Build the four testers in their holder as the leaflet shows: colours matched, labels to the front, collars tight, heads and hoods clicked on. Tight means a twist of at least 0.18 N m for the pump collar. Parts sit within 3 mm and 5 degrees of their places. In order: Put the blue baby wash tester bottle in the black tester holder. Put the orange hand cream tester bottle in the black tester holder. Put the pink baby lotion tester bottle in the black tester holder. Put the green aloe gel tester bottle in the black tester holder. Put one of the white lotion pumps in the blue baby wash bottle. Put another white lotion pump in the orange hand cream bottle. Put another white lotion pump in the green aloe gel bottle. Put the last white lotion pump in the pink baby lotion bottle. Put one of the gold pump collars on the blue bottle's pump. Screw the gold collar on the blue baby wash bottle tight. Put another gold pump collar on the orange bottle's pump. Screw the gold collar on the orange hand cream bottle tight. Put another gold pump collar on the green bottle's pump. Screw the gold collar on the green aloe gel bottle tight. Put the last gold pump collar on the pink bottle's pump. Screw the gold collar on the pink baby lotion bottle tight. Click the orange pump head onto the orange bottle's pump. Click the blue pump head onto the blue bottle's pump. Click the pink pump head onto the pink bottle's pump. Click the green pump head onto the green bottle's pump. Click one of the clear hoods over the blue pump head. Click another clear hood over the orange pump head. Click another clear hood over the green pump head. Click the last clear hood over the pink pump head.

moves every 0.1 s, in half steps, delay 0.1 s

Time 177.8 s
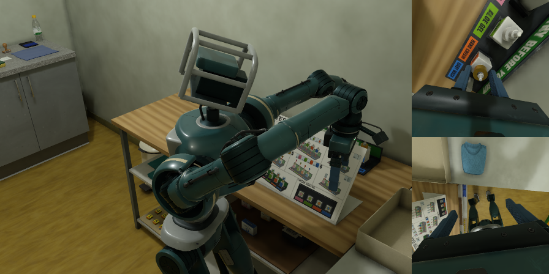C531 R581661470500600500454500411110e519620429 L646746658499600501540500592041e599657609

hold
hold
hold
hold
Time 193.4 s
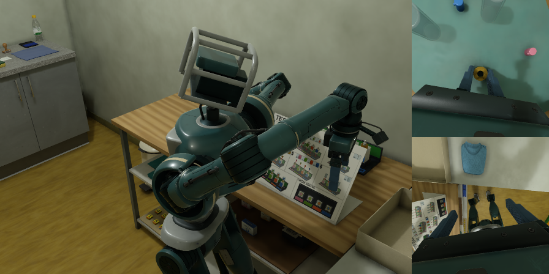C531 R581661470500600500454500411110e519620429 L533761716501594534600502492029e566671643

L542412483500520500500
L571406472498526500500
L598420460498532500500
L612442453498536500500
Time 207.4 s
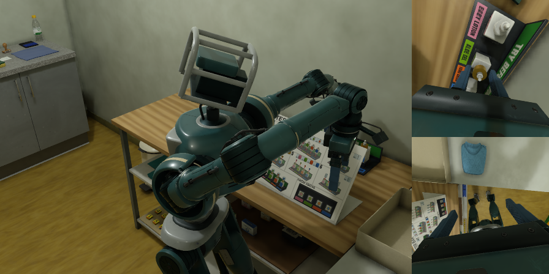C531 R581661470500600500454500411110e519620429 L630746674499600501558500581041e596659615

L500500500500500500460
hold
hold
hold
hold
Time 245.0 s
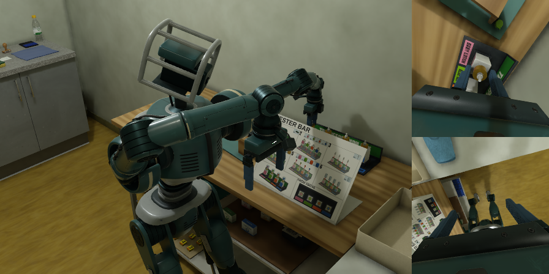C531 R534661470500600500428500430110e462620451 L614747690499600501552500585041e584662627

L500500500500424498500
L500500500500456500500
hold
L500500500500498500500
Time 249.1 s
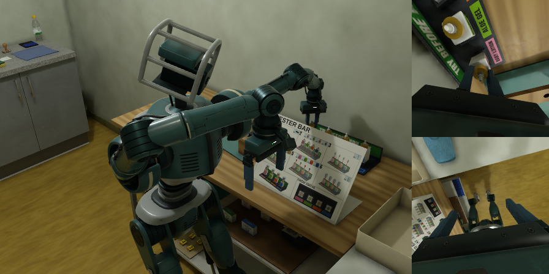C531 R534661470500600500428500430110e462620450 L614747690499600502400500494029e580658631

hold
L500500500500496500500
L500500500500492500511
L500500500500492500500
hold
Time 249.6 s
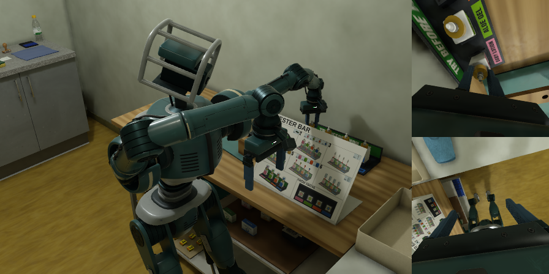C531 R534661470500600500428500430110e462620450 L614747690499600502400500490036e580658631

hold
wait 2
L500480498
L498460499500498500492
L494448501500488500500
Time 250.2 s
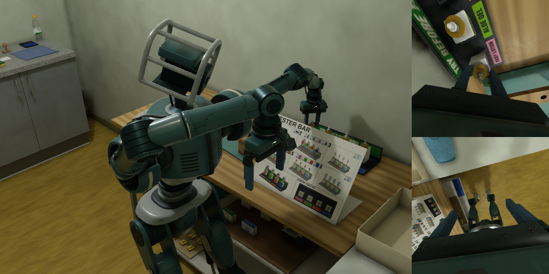C531 R534661470500600500428500430110e462620450 L614746690499600502401499489040e581657630

L484448504500474500500
L465458508500464500500
L449472512500460500500
L452486514500466500500
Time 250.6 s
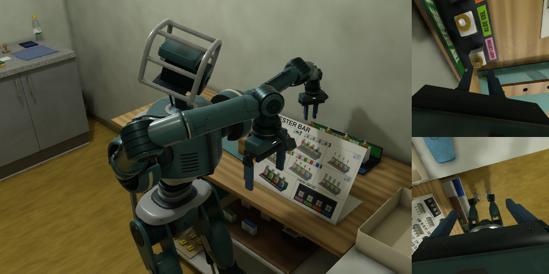C531 R534661470500600500428500430110e462620450 L610735691499600502404500472032e581650627

L464496511500478500500
L481500505500490500500
L492500502
hold
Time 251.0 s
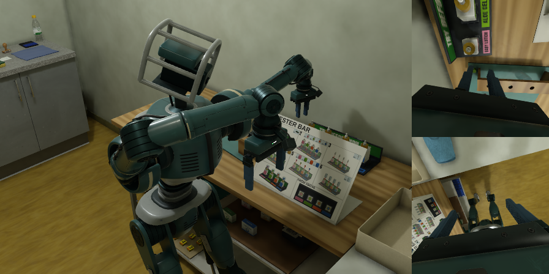C531 R534661470500600500428500430110e462620450 L602733693500600502411500455032e581648626

hold
B499500500
B495500500
B488500500
B479500500
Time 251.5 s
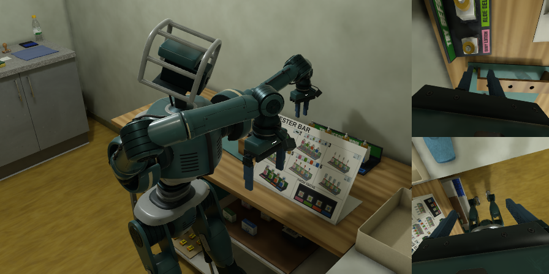C531 R534662470500600500428500430110e462620451 L601733693499600502410500455032e580648627

B471500500
B462500500
B455500500
B448500499
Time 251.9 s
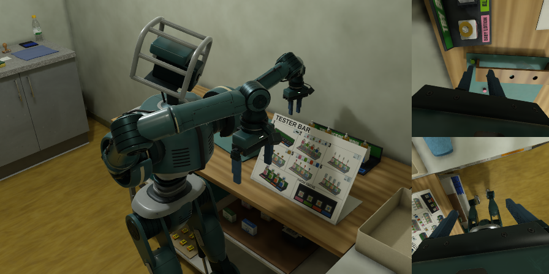C531 R525662479500600500428500430110e453620460 L593733702499600502410500455032e572648636

B443500499
B439500500
B435499500
B432499499
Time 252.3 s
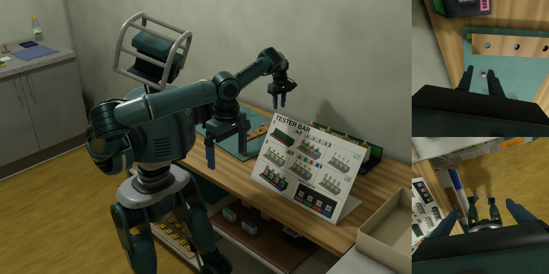C531 R508661496500600500428500430110e436620477 L576733720499600502410500456032e555648653

B431500499
B431500500
B431500500
B432500500
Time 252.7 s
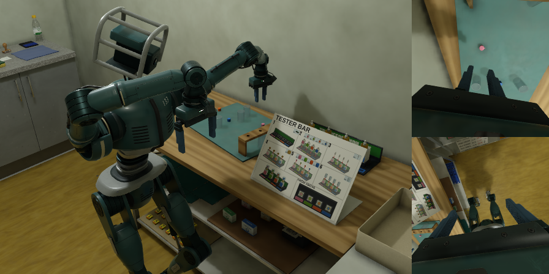C531 R487661518500600500428500431110e415620499 L555733741499600502410500456032e534648674

B435500499
B440500499
B444500500
B450500500
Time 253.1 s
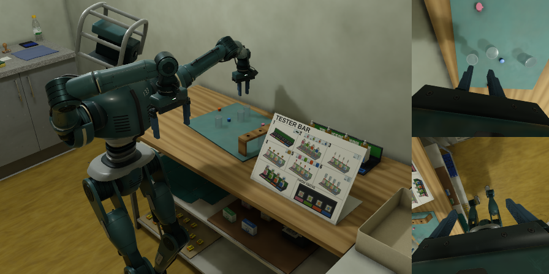C531 R467661539500600500428500431110e395620519 L536733761500600502410500456032e514648695

B457500500
B464499500
B471499500
B480500499
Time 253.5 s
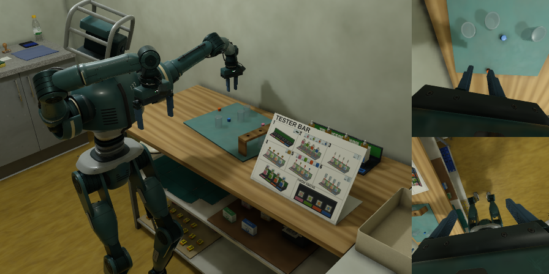C531 R453661553500600500428500431110e381620533 L522733776500600502410500456032e501648709

B489500499
hold
hold
hold
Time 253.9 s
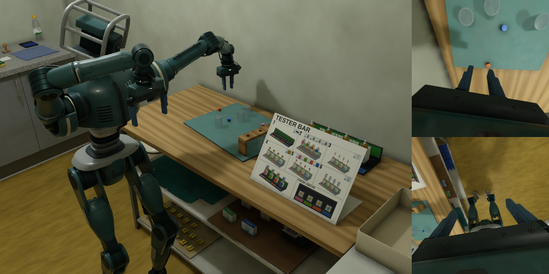C531 R449661557500600500428500431110e377620538 L518733779500600502410500456032e497648713

hold
hold
L486514503500494500500
L471530507500486500500
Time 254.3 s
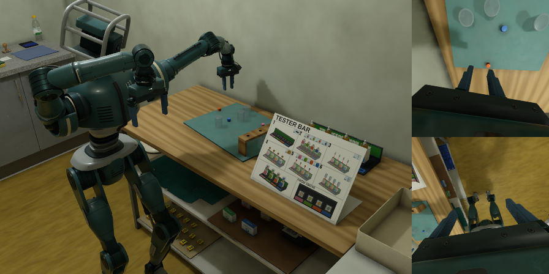C531 R449661557500600500428500431110e377620537 L518733779499600502410500456032e497648713

L459552510500476500500
L453566512500466500500
L457574511500464500500
L469570508500468500500
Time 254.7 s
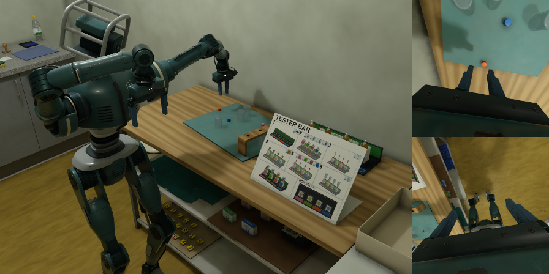C531 R449661557500600500428500431110e377620538 L510743781499600502419500441032e496653716

L483556504500476500500
L493540504500486500500
L498522500500494500500
hold
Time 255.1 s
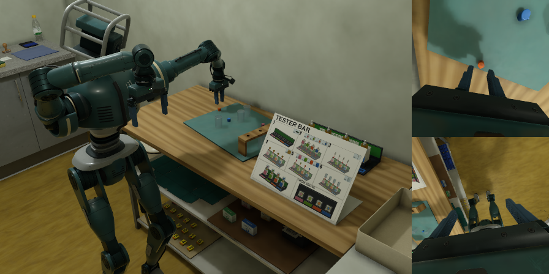C531 R449661557500600500428500431110e377620538 L506756783499600501431501427032e495660720

L500500500
hold
hold
L500522500
L500542498
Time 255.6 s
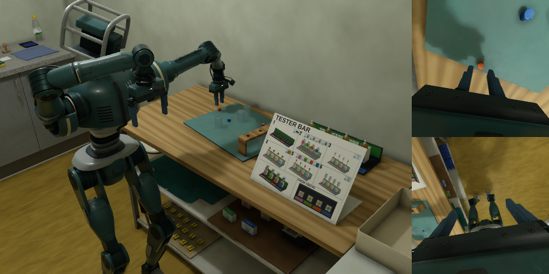C531 R449661557500600500428500431110e377620538 L505757783499600502432501427032e495661720

L500544498
L502532500
L500520500
L500514500
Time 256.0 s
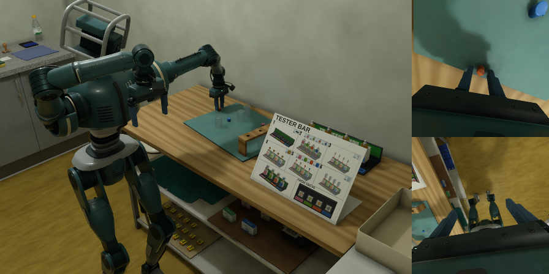C531 R449661557500600500428500431110e377620538 L505765783499600501432500427032e494666722

hold
hold
L500500500500500500468
hold
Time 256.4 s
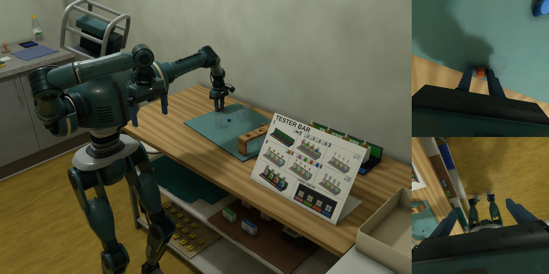C531 R449661557500600500428500431110e377620538 L505767783499600501432501427032e493667722

L500500500
hold
hold
hold
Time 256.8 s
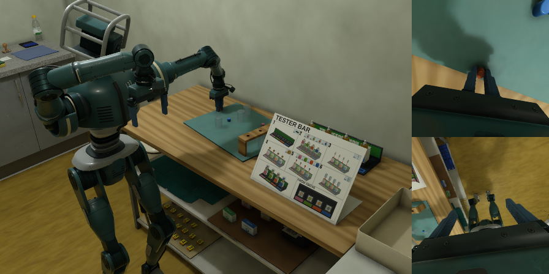C531 R449661557500600500428500431110e377620538 L505767783499600501432500427017e493667722

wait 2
L500480500
L500458500500498500500
L502442500500484500500
L505430497500466500500
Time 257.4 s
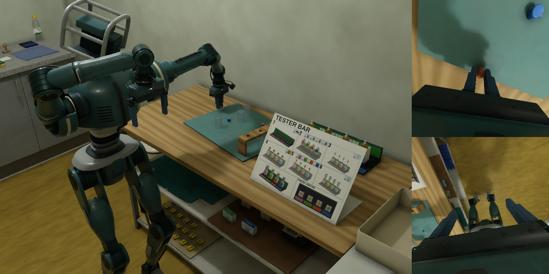C531 R449661557500600500428500431110e377620538 L506761782499600502433501426017e494664721

L519414493500446500500
L531404490498432500500
L540408488498430500500
L544422487500438500500
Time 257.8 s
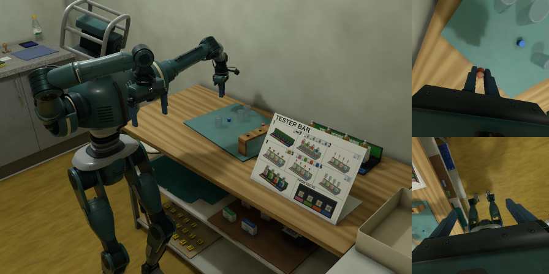C531 R449661557500600500428500431110e377620538 L509745781499600502464501407017e497654715

L538444488500456500500
L531462492498472500500
L519480495498486500500
L506494499
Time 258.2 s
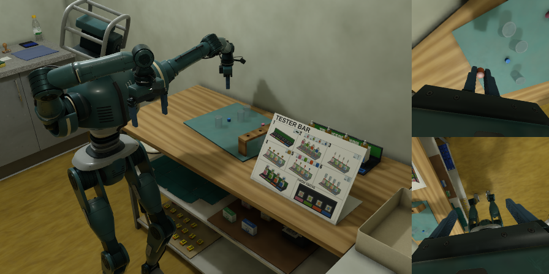C531 R449661557500600500428500431110e377620538 L518731779499600502499502400017e499649710

hold
hold
B502500500
B507500500
B513500500
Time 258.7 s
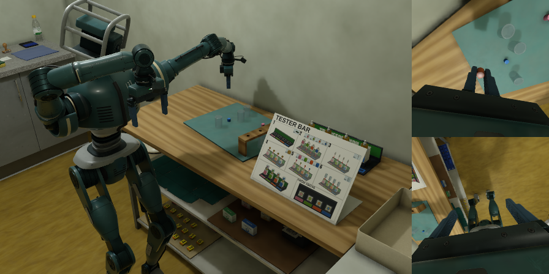C531 R449661556500600500428500431110e377620537 L519730778499600501500501400017e499649710

B520500500
B527500500
B534500501
B540500501
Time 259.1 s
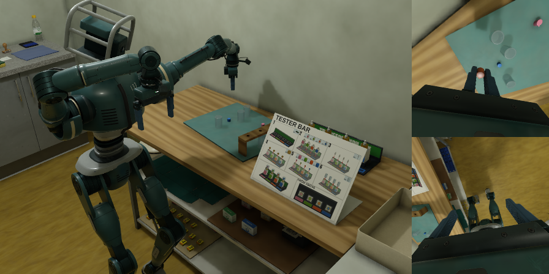C531 R456661549500600500428500431110e383620531 L525730771499600501500501400017e505649704

B545500500
B550500500
B555500501
B559500501
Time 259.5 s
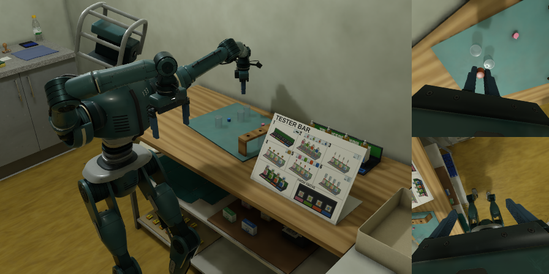C531 R470661534500600500428500431110e396620517 L539730756499600501501501400017e518649690

B563500500
B566501500
B568501501
B570500501
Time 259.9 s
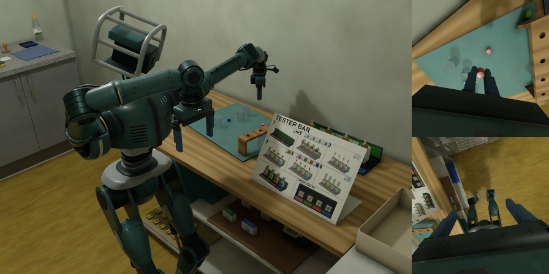C531 R490661514500600500428500431110e416620498 L559730736499600501501501400017e537649670

B572500501
B572500501
B572500501
B571500500
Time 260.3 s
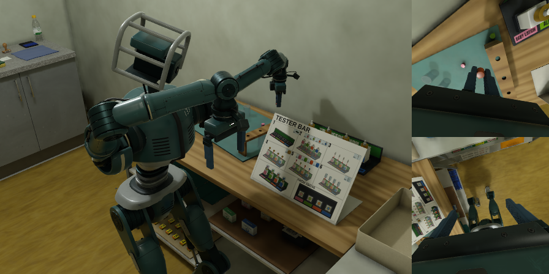C531 R512661492500600500428500430110e438620475 L580730714499600501501501400017e559649648

B569500500
B566500501
B564501501
B561501501
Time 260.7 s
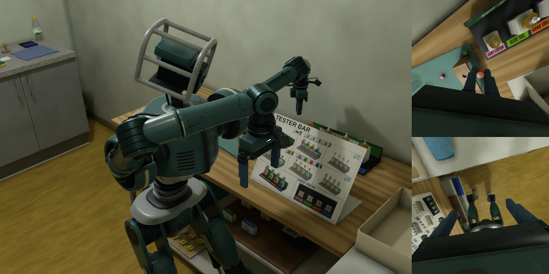C531 R533661470500600500428500430110e459620453 L601730693499600501501501400017e580649626

B556500500
B551500500
B546500500
B541500501
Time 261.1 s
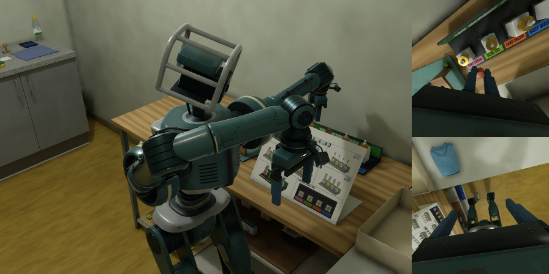C531 R550661453500600500428500430110e477620435 L618730676499600501501501400017e597649609

B535500501
B529500500
B522500500
B515500500
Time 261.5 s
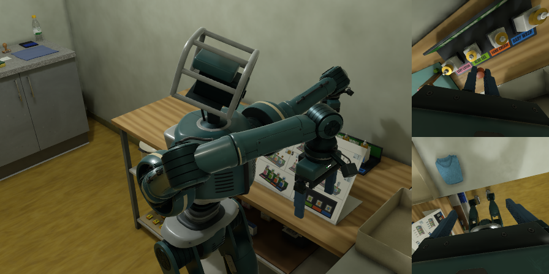C531 R561662443500600500429500430110e488620424 L628730665499600501501501400017e608649598

B508500500
hold
hold
hold
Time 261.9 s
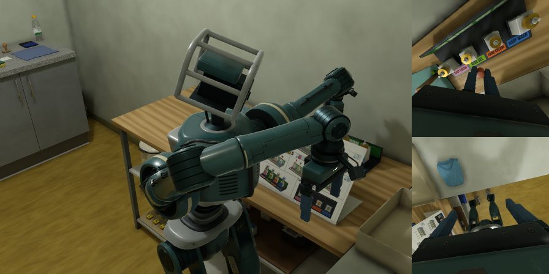C531 R563661441500600500429500430110e491620421 L630730663499600501501501400017e611649594

hold
hold
L513504495500484500500
L528506489500466500500
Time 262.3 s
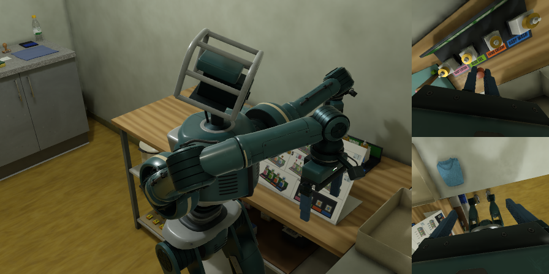C531 R563661441500600500429500430110e491620421 L630731663499600501503501400017e611649595

L539508484500450500500
L545510483500438500500
L543510483500434500500
L540510486500438500500
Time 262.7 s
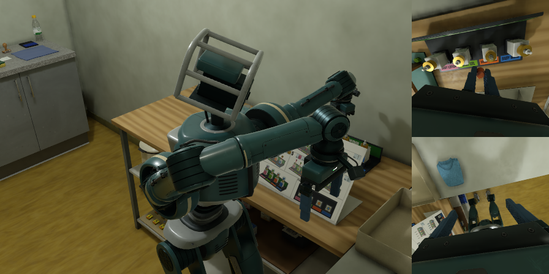C531 R563661441500600500429500430110e491620421 L639733660498600501542502409017e613652593

L536508487500452498500
L528506489500466498500
L515504494500482500500
hold
